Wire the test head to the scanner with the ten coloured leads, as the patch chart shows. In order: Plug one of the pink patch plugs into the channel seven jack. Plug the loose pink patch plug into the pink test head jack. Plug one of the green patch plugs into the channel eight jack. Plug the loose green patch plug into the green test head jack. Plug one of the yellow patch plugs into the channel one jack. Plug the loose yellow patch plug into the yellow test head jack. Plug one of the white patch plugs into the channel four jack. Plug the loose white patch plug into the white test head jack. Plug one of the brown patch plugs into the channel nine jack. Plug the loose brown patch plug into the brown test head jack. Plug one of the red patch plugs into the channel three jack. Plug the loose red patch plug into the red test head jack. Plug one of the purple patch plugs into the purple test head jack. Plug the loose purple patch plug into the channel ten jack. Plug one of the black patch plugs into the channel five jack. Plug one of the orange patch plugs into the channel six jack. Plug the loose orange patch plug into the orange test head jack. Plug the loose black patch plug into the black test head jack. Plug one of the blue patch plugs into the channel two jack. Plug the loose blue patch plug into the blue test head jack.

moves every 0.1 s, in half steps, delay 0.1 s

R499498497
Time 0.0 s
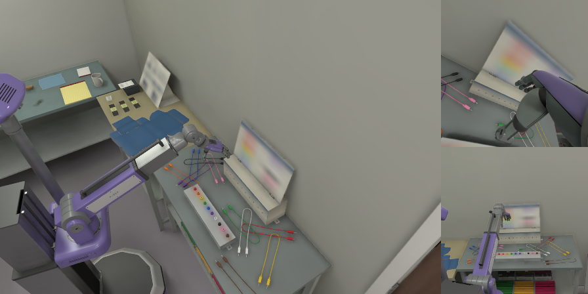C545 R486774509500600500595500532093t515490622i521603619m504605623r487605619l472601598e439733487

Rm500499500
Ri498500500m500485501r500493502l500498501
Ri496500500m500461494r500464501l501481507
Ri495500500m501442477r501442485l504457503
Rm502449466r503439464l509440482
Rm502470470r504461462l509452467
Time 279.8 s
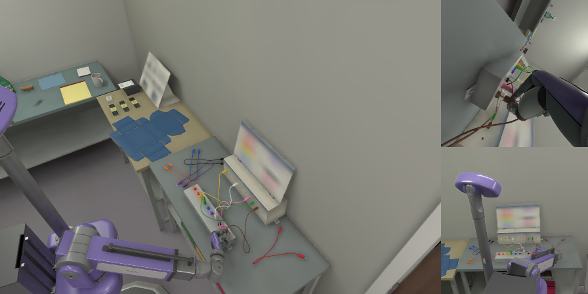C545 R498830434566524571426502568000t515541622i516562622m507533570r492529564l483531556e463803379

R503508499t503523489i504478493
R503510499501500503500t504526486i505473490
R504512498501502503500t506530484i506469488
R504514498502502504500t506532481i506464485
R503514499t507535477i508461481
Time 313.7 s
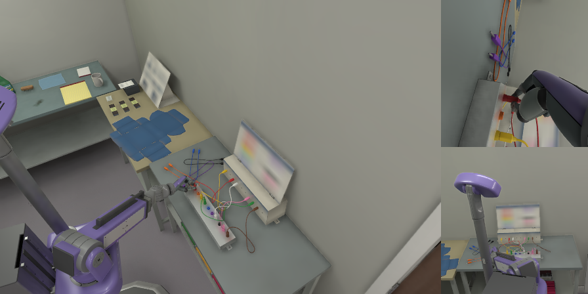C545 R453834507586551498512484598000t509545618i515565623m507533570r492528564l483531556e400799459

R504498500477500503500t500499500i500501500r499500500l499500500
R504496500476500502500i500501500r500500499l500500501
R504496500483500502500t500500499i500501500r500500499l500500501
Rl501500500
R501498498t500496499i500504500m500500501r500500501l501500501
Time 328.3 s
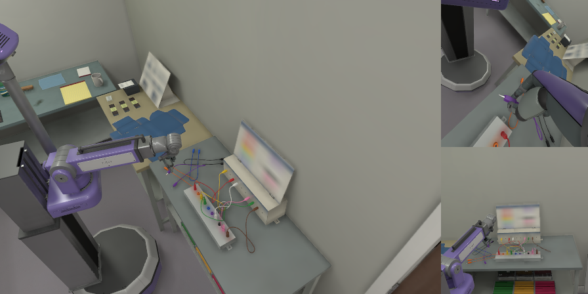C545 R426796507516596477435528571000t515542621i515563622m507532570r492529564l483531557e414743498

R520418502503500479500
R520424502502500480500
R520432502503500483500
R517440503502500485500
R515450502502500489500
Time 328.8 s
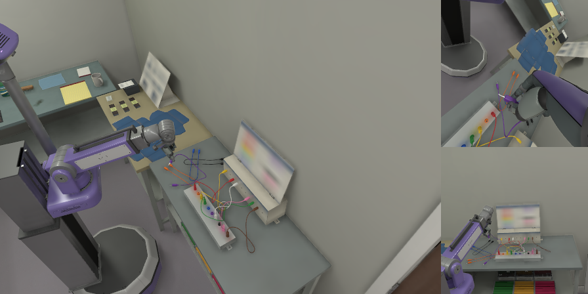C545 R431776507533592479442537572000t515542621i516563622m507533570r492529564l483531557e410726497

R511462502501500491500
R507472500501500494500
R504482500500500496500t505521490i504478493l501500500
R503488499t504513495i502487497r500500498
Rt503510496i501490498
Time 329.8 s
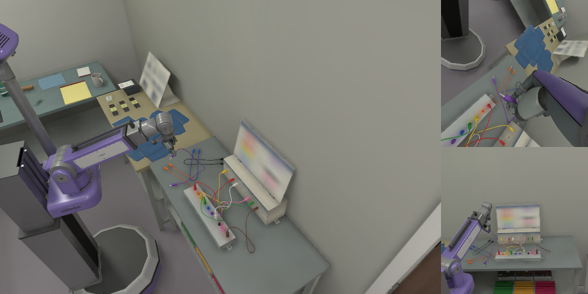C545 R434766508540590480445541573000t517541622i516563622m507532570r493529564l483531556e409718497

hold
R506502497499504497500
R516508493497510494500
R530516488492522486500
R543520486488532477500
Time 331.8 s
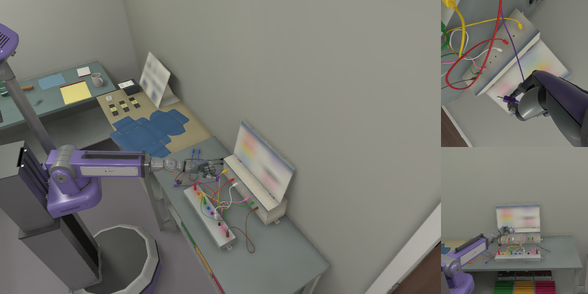C545 R486790487581504442554530578000t516543621i519563623m507532570r493529564l483531556e406771494

R506522473508482493500t506512495i498485496
R504526470509478496500t505509496i499489497
R493534457512470500500t501509496i501490498
R479540441516462505500t499512495i501490498
R462552434517458515500
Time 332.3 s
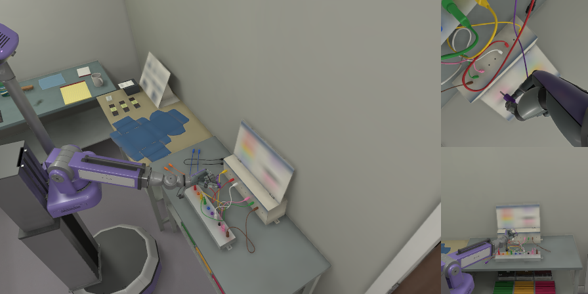C545 R487795480590503457541521589000t520541622i516562622m507532569r493529564l483531556e406778479

R455558434518458524500t500515494i502487497
R453572442518460533500t501518492i502484496
R461580456516466537500t501520490i503481494
R481584477510480527500t502523488i504478493
R501580491504492514500t502525487i504476492
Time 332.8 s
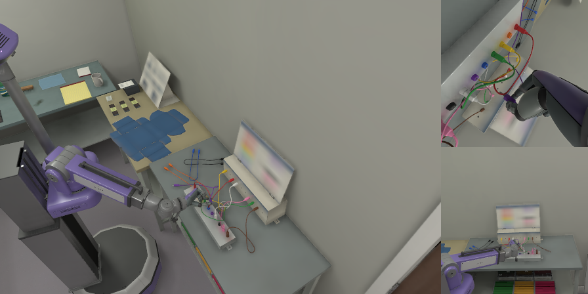C545 R476815467595529494503511599000t519541621i516563622m507532569r493529564l483531556e406785452

R509558501i504475491
R505534503t500526486i503473490
R501514503i504473490
R500504500t499518492i500481494
Rt501511496i498488497
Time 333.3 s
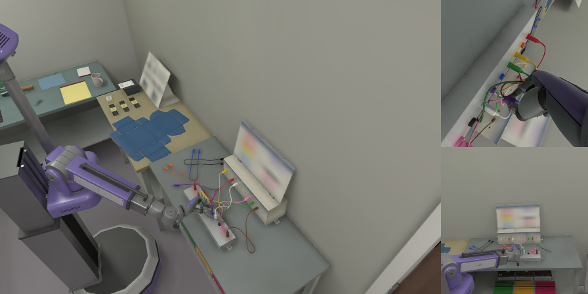C545 R477826467595532496501510600000t515543621i519563623m507532569r493529564l483531556e409795450

hold
hold
Rt503514495
hold
hold
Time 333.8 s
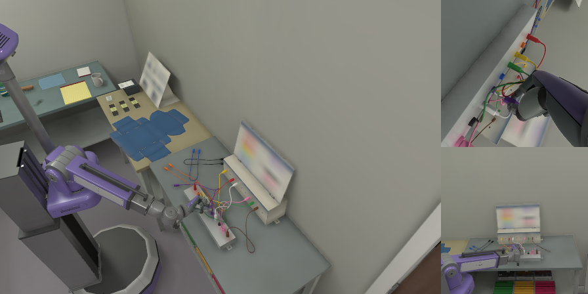C545 R477826467595532496501510599000t514541622i516562622m506532570r493529564l483531556e409795450

hold
hold
R500500500504500500500
R500504500511500502500
R498506499515500502500
R498504499518500501500
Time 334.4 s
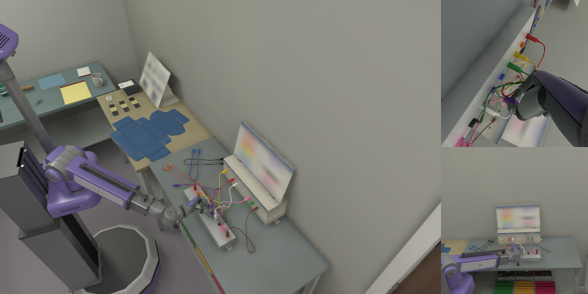C545 R477826467594533497501507600000t514541622i516562622m506533570r493529564l483531556e409795449

R498504499518500501500
R498506499518500501500
R498508499513500501500
R500508500
R499508502
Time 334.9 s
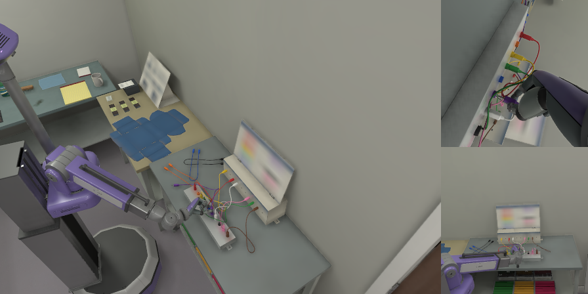C545 R477828467594534501501493600000t514541622i516562622m506533570r493529564l483531556e409800446

R499508502
R500510500
R500510500
R498510499
R498510499t503518493i502485496
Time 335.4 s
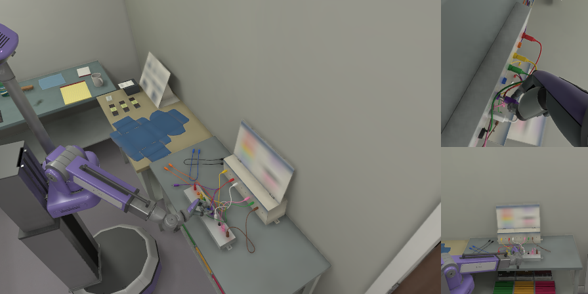C545 R477830467594534502501492600000t514541622i516562622m506533570r493529564l483531556e410802446

R500498500t504521490i503480494
hold
R503496499
hold
hold
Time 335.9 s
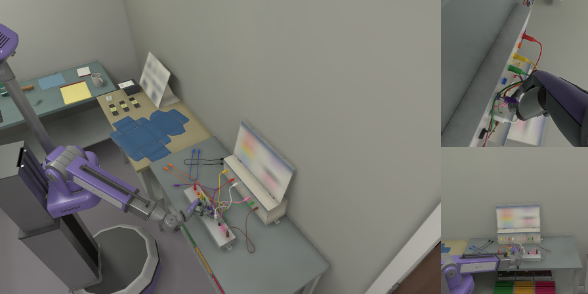C545 R477830467594534502501492600000t513542622i516563622m506533570r493529564l483531556e410802446

hold
R498502499503500499500t504517493i503483496
R498506499507500500500t504520491i503480494
R501508498512500500500t505522489i504478493
R502512497512500500500t506526486i505473490
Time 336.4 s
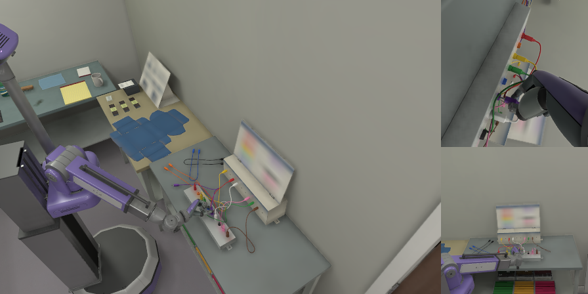C545 R477831467594534503501489599000t512542622i516563622m506533570r493529564l483531556e410803446

R502514497513500501500t507530484i505469488
R502514497516500500500t508533481i506465485
R502514497516500500500t509536477i507462482
R503516495514500499500t511538474i508458478
R503516495513500501500i508458479
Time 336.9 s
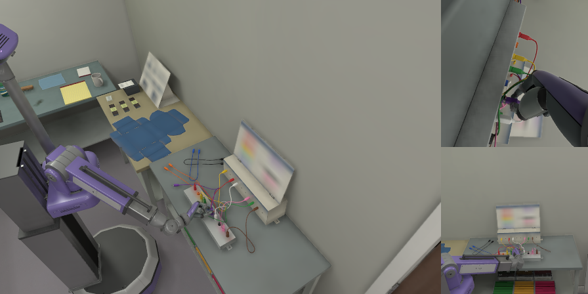C545 R477833467594533507501476597000t509544621i516564622m506533570r493529564l483531556e410808444

R503518495511500502500t512536475
R505518496508500502500
R505518496506500501500
R505518496
hold
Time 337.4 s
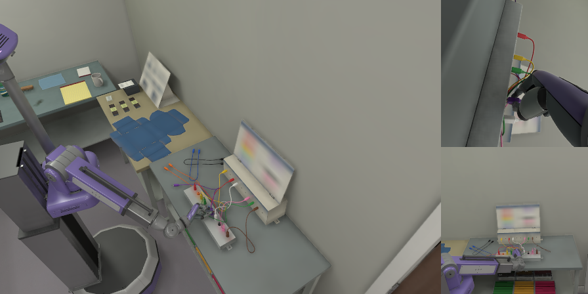C545 R477834466594532511500467594000t506547619i515565623m506533570r493529564l483531556e411813442

R505516499499502502500
hold
hold
hold
R507514495502500501500
R508516493504500500500
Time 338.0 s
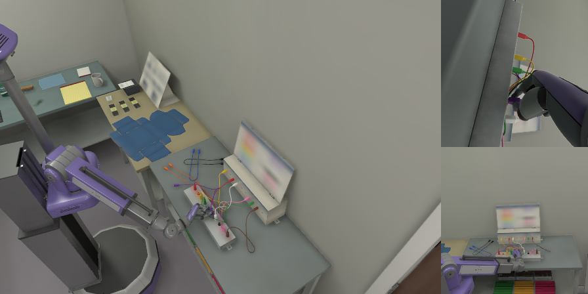C545 R477835466594531511501466594000t506548618i515565623m506533570r493529564l483531556e411814442

R510516494506500501500
R509514496
R506512497502502501500
R506512497502502501500
hold
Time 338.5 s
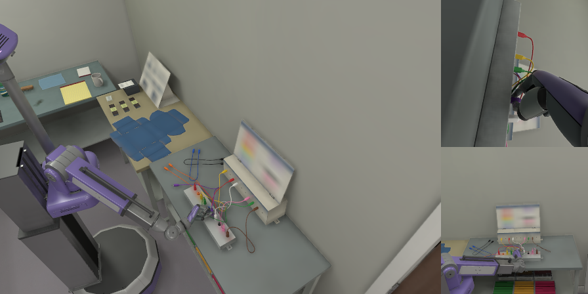C545 R477836466594531512500461592000t507548618i516565623m506533570r493529564l483531556e412816441

hold
R506506497490500501500t513529482i507459482m501500501r499500500l500500502
R506502497481500501500t511511494i504474492m501500506r499501506l500500505
R506500497476500502500t507489502i500494499m501502512r499502512l500500511
R505498499477502500500t506481503i498501500m500503514l500500509
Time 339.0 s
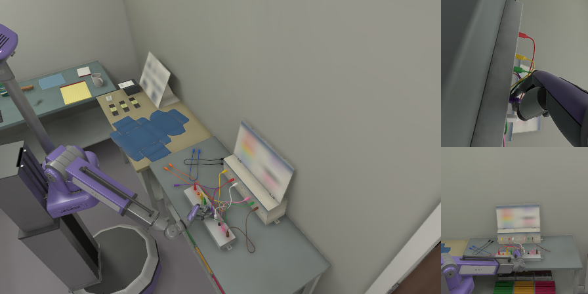C545 R477835466594531511500466594000t508547619i517566623m506533571r492529566l483531558e411814442

R505500499483502502500t507480503i498501500
Rt503488502i499501500m500502506r500501503l500501502
Rt501496501i499499500m500501504r500501502l500501502
R501500498l500501502
Rt499501500r500500501l500501504
R496496500501500498500i499497500
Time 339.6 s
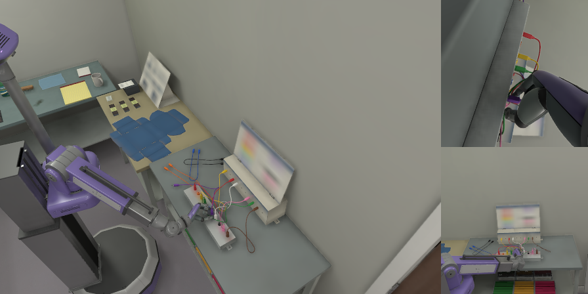C545 R478835466594533507501476597010t515528622i515568623m506536587r492531577l483532568e411810443

R486490501
R470486499502500497500
R455486494i500497500
R440488488503500499500
R430492480506504501500i500499500
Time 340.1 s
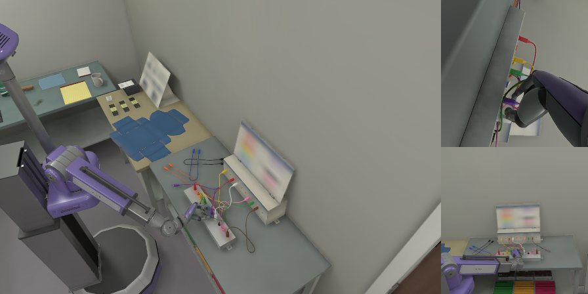C545 R474833466595532507501476597008t515528622i515567623m506536587r492531579l482532570e406809443

R429494475511506502500i500501500
R437498473515508502500
R454502476520508502500
R471504483520506502500
R485502489515504502500
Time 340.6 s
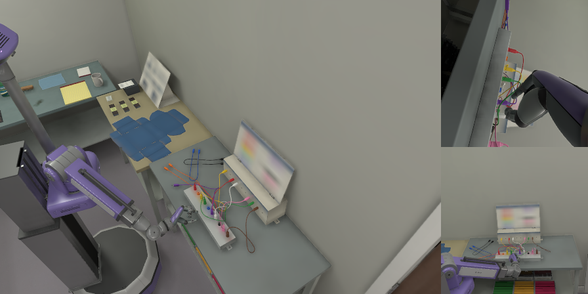C545 R458832460595532506505467594008t515528622i515566623m506537587r492531579l482532570e391810440

hold
R498500499
hold
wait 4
R501500503
hold
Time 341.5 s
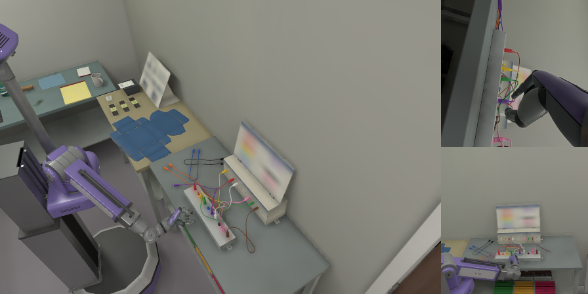C545 R455833458594532506508460591008t515528622i515566623m506537587r492531579l482532570e389811439

hold
hold
B500496500
B499483500
R499500497 B498467500
B497456500
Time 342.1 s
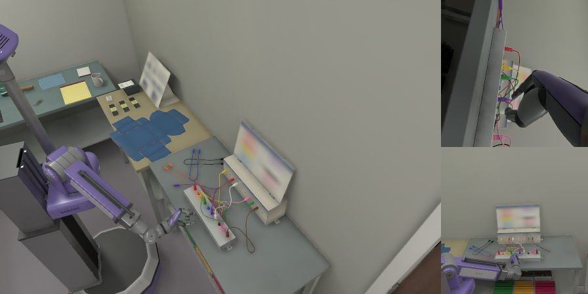C545 R456832456594532506508460591008t515528622i515566623m506537587r492531579l482532570e390811437

B497453500
B497460501
B498475501
hold
hold
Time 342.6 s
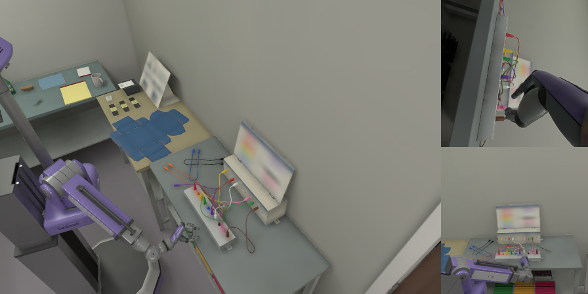C545 R461833436594533507507459591008t515528622i515566623m506537587r492531579l482532570e395811418

hold
hold
hold
hold
hold
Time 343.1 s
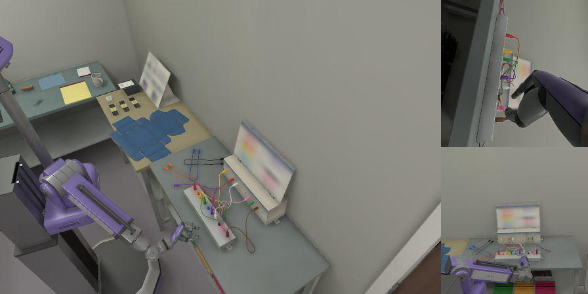C545 R461833437594532507508460591008t515528622i515566623m506537587r492531579l482532570e395811418

R498488503500498500500
R497474510502496501500
R492456525501492505500
R487444543503486511500
R484442567507478520500
R482448587511470529500
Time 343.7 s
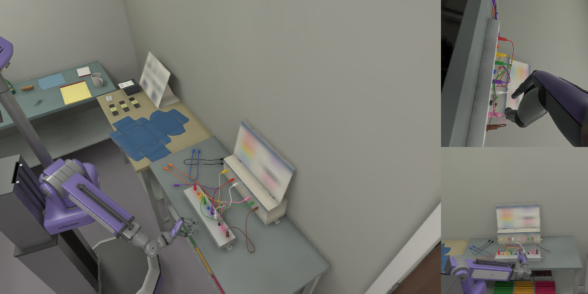C545 R460825442593536512504459591008t515528622i515566623m506537587r492531579l482532570e394804420

R480462597510466538500
R479474599508466546500
R478486598505470551500
R474490596501472554500
R472492597496474558500
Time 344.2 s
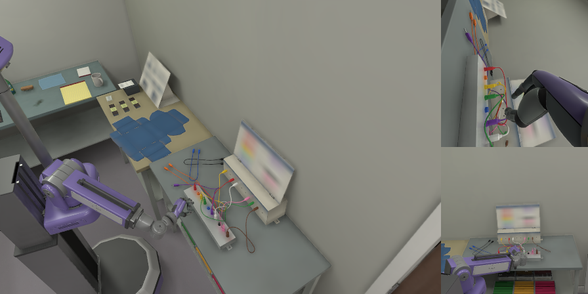C545 R455818464572559535496453588008t515528622i515566623m506537587r492531579l482532570e401788431

R472494597493476560500
R474496596488480560500
R476496597482484559500
R477498603477486556500
R477502603473488554500
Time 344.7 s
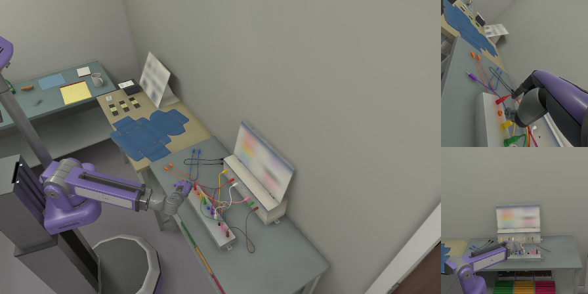C545 R446817491522590538503460592008t515528622i515566623m506537587r492531579l482532570e413777449

R477510607471492550500
R477520603468496546500
R479546587468502544500
R482568566470506540500
R482580543475506534500
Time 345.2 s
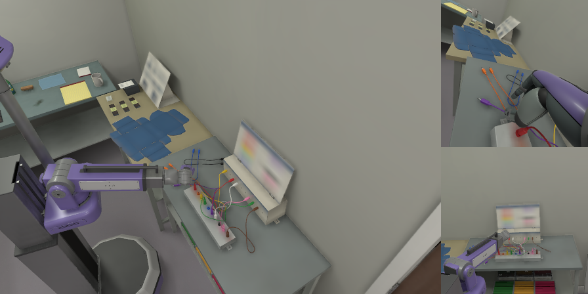C545 R439822515479597513510489599008t515528622i515566623m506537587r492531579l482532570e426774478

R482574522482502527500
R483556509490500517500
R487534502498498508500
R491514499501498503500
R497504498
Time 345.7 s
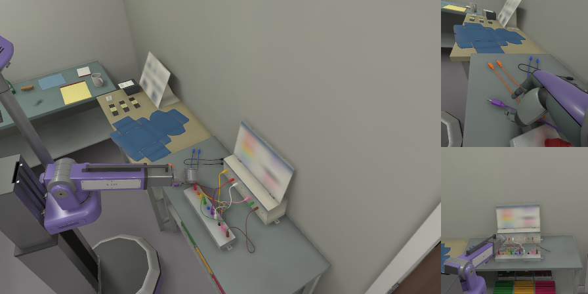C545 R434839521459591500512506599008t515528622i515566623m506537587r492531579l482532570e431786488

hold
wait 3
R499496497
hold
R499498497
hold
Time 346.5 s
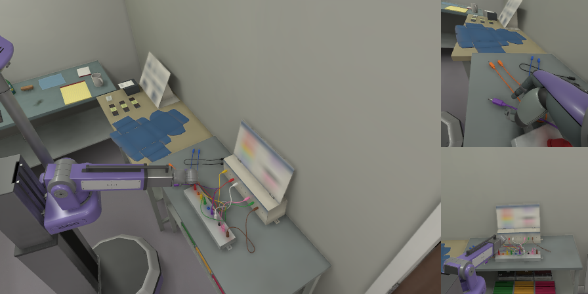C545 R434839521459591500511505599008t515528622i515566623m506537587r492531579l482532570e431787488

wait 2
R494500499
R488504500
R478510501499502497500
R473514503500504496500
R471520502
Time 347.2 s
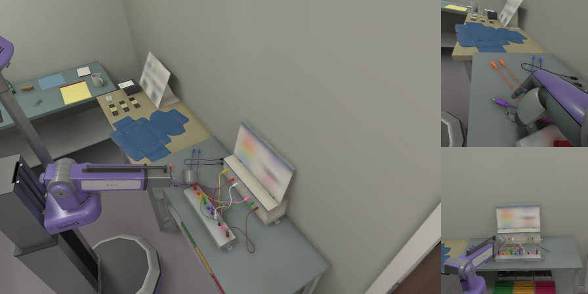C545 R431841521460591500512505599008t515528622i515566623m506537587r492531579l482532570e429788488

R476524502
R484522500
R493514500
R498508499
hold
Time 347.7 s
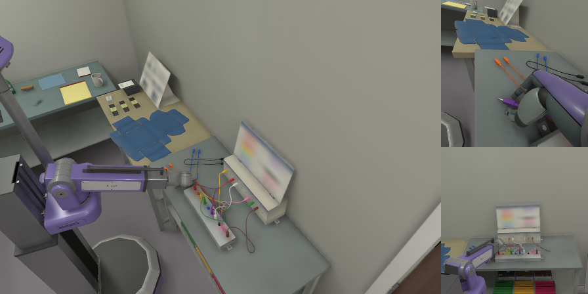C545 R427845522460592501513505599008t515528622i515566623m506537587r492531579l482532570e423792488

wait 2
R498500499t500504500i500496500
R498504499t500505500i501495499
Rt500505500i501495499
R501504498t500505500
Rt500505500i499503501
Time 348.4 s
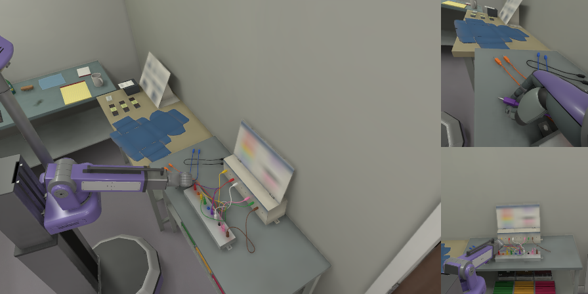C545 R427847522460592501513505599002t515532622i516561622m506537587r492531579l482532570e423793488

hold
Rt499505500
Rt499505500i500498500
Rt499506499i501496499
Rt499506499i501495499
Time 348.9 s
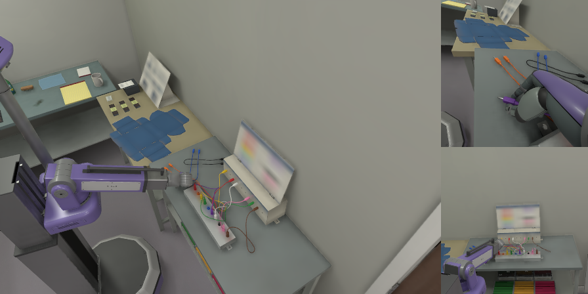C545 R427847522460592500513505599000t516537623i515564622m506537587r492531579l482532570e423793488

Rt499502499i500499500
Rt500512495i501490498m500499498r500499497l500500499
Rt501522490i503480494m500498496r500499496l501499497
R498500499t502527486i505473490l501499496
Rm501498496r500499496l502499496
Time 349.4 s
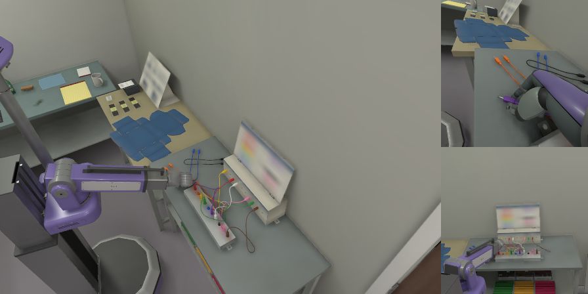C545 R427847522460592500513505599000t517539622i516561622m506536586r492531577l482532569e423793488

Rt502527486i505473489m501498496r500499496l502499496
Rt501520491i503481494m500498496r500499496l501500496
R498494499t500513495i502489497m500498496r500499496l501499496
R498482499m500498496r500499496l501499496
R501462498503504495500i502488497m500499496r500499496l500500497
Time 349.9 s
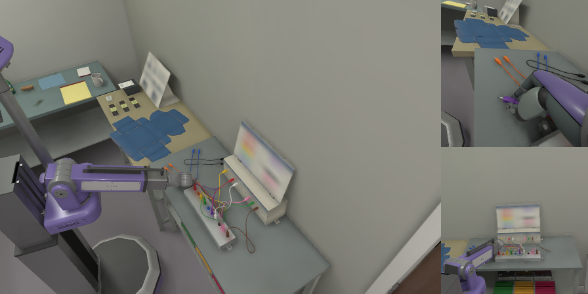C545 R427847522460592501513505599000t516540622i516561622m506534582r492529572l484530562e423793488

R505440499507508488500t500513495m500499496r500499496
R516418500517516480500m501499496r500499496l500501499
R530404504525522473500t501514495i502485496m501499496r500500496l500501499
R545400503530528469500t501517493i502483495m501499496l500501499
R552402502533534466500t502520491i503480494m500499496r500500497
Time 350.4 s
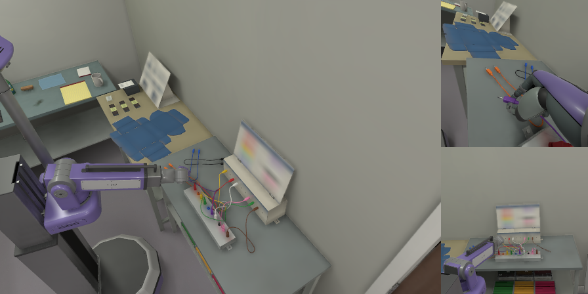C545 R429833523470595510521496598000t516540622i516561622m507533578r492528567l483530558e417780484

R562412501535538467500t502522489i504478492m500499496r500500497
R574426499538544471500t503525487i505476491m500499496
R586452495536548477500t503527486i504473490m500500496r500501498
R596474491538552483500i505473490
R593490480535556488500
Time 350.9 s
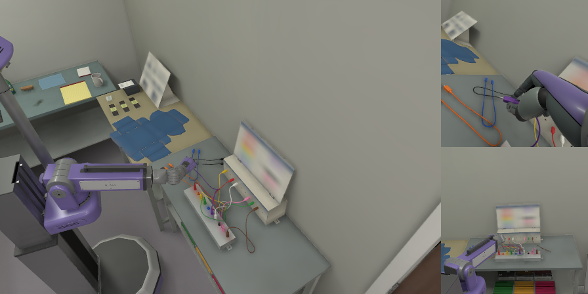C545 R448811524507590544547459578000t516540622i516561622m507532572r492528564l483531557e411773476

R588500463535560492500m500500499
R577502447533564496500
R574502436529566498500
R567502432526566503500
R569502429524566507500
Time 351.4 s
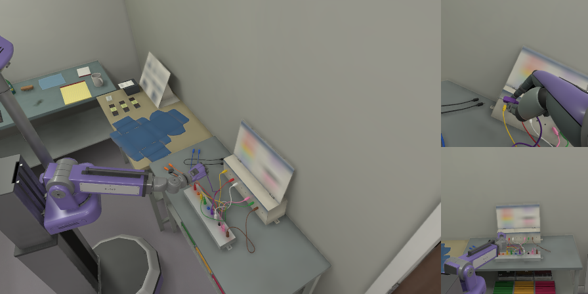C545 R471809515537574556573439532000t516540622i516560622m507532570r492529564l483531557e410783473

R571504426523566511500
R572502424521564515500
R571500421522562518500
R571498421523558520500
R575498419525556524500
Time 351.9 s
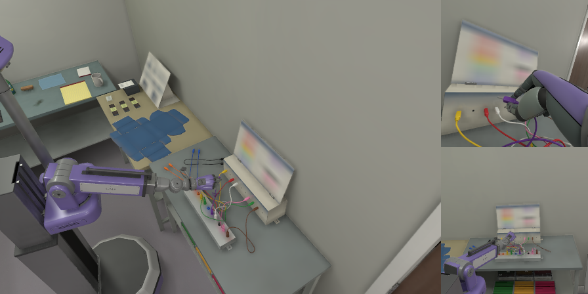C545 R489810497557569544581447477000t516540622i516560622m507532570r492529564l483531557e414785475

R577496415526554527500
R578500413527550529500
R578506413528546532500
R580514414527540534500
R578524413527536534500
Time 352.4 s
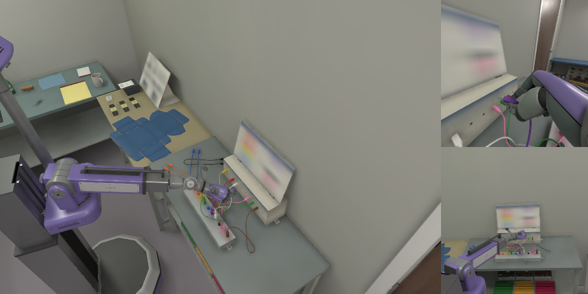C545 R508811476557574535571476434000t516540622i516560622m507532570r492529564l483531557e433778473

R579536416527532534500
R575554423525526533500
R568562442521520528500
R560566465515512522500
R544554488509506512500
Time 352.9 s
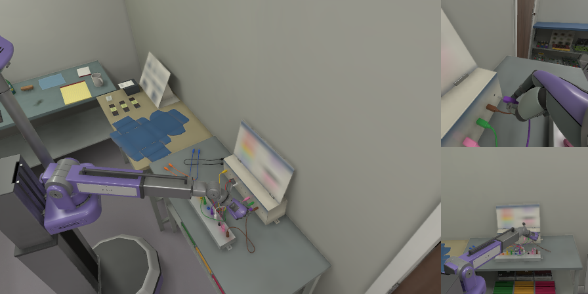C545 R525820459546580539556508417000t516540622i516560622m507532570r492529564l483531557e461777460

R527540502
R511522504
Rt503520491i503481494m500500499l501500500
Rt502513495i501489497
Ri502489497
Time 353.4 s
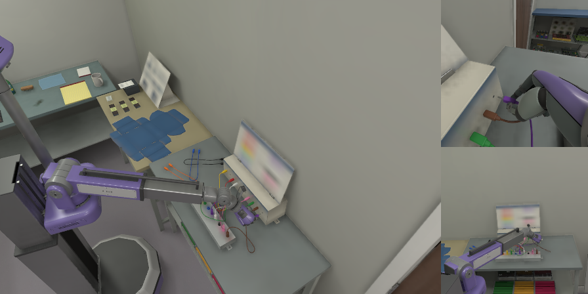C545 R533831457541581542551517416000t516540622i516560622m507532570r492529564l483531557e471783458

hold
hold
hold
hold
R497496501
hold
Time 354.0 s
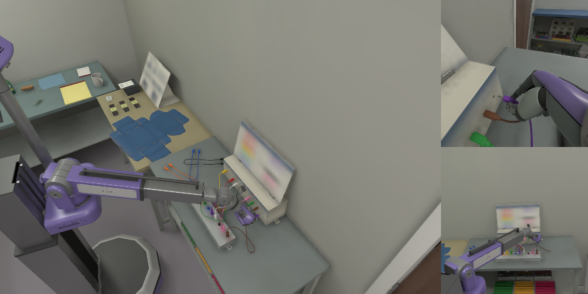C545 R533831457541581542551517416000t517539622i516561622m507532570r492529564l483531556e471783459

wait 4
R500500500
R502502501500496500500
R504504505501494498500
R506504506
R506502506
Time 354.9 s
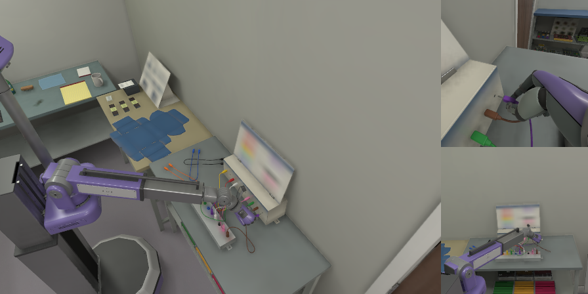C545 R534832457541581543553517417000t517539622i516561622m507532570r492529564l483531556e471784458

R507498504500498500500
R507498504
R509498505
R508498507
R507496504
